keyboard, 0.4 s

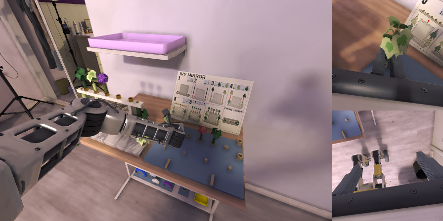R 405 104 129, 0 100 0, 93 0 -36, 110. L 4 457 537, -14 44 89, 99 1 15, 11. Base. Head 21 35. Camera 517, 0 57 82, 100 0 0

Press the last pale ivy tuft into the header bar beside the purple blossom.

L> d1 r12 s3 x4
